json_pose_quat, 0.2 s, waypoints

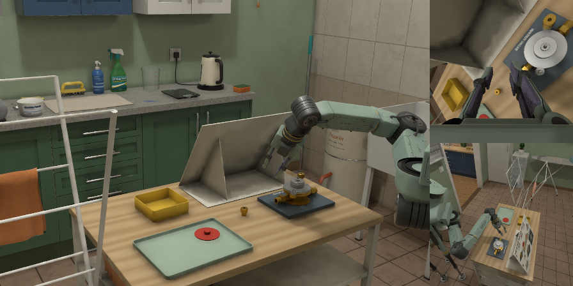R 675 -117 143, 47 -26 -85, -88 -26 -41, 34. Base. Camera 95 1178 681, 50 -81 -31, -85 -53 3
{"arm": {"position": [0.675, -0.117, 0.143], "rotation": [0.051, -0.744, 0.608, -0.273], "gripper": 0.034}, "base": [0.000, 0.000, 0.000]}

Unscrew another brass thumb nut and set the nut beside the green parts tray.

{"arm": {"position": [0.658, -0.162, 0.150], "rotation": [0.056, -0.676, 0.712, -0.178]}}
